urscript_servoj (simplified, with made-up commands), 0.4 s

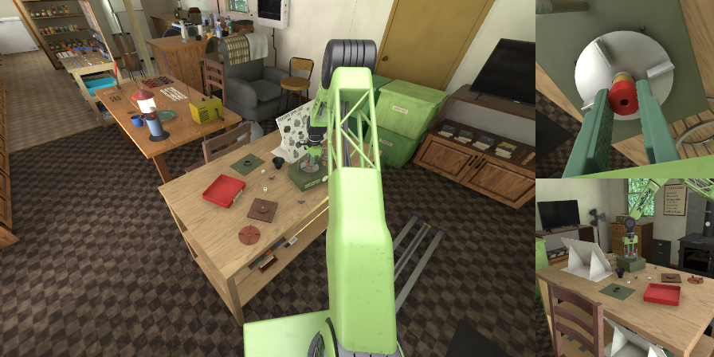R joints 12 54 91 0 35 -110, 930 -186 119, 0 0 -100, 99 13 0, 24. Torso joints 816. Base. Head -8 43. Camera 22 183 892, 72 -10 -68, -14 -99 0
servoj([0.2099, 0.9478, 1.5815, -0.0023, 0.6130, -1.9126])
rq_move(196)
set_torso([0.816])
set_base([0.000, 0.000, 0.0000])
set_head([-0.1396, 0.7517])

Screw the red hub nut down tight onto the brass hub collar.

servoj([0.2101, 0.9479, 1.5814, -0.0012, 0.6133, -1.2684])
rq_move(219)
set_head([-0.1417, 0.7514])
